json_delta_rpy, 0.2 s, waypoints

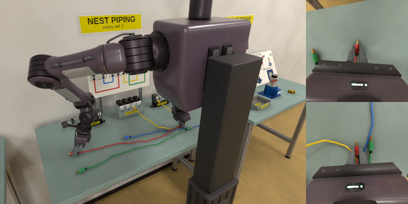R 310 -194 22, 17 -31 -93, -99 -5 -16, 12. L 404 405 15, 12 41 -91, 96 -28 0, 12. Base. Camera -472 514 702, 75 -48 -46, -54 -84 1

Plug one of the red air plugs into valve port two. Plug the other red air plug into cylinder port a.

{"right": {"position": {"x": 2.2, "y": -1.8, "z": -3.4}, "rotation": {"roll": -0.3, "pitch": -0.6, "yaw": 0.0}, "grip": 0.20}, "left": {"position": {"x": 0.4, "y": -0.3, "z": 0.0}, "rotation": {"roll": 0.1, "pitch": 0.0, "yaw": 0.0}, "grip": 0.00}, "base": {"forward": 0.1, "left": 0.0, "turn_left": 0.0}}
